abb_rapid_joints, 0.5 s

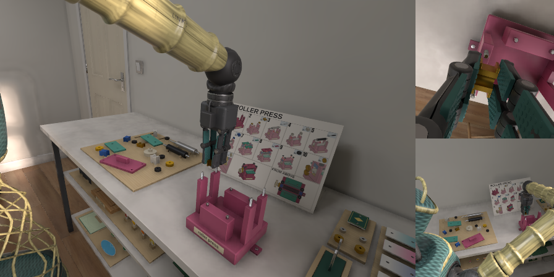R joints 126 42 40 88 -61 -69 -2, 825 -358 192, 0 0 -100, 51 -86 0, 21. Torso joints 617. Base. Camera 634 -856 442, 30 89 -35, 95 -29 7
MoveAbsJ [126.0,41.8,39.7,88.2,-61.0,-69.1,-2.0], vmax, fine, tool0;
g_MoveTo 20.7;
Set_torso [616.9];
Set_base [0.0,0.0,0.0];

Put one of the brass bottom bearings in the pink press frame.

MoveAbsJ [125.9,42.4,38.2,90.6,-62.3,-66.3,-0.1], vmax, fine, tool0;
g_MoveTo 7.6;
Set_base [0.2,0.0,0.0];
